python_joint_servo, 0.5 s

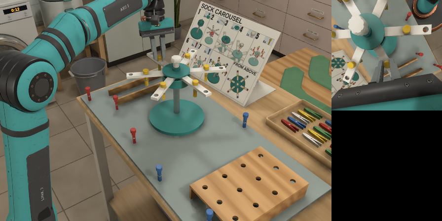R joints -44 9 81 -11 100 -47, 553 419 227, 0 -26 -97, -100 0 0, 17. Camera 297 -625 807, 20 77 -61, 96 -27 -3
arm.servo_j([-0.771, 0.149, 1.421, -0.193, 1.748, -0.819])
arm.gripper.move(0.017)

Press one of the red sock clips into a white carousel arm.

arm.servo_j([-0.772, 0.151, 1.403, -0.196, 1.764, -0.830])
arm.gripper.move(0.031)
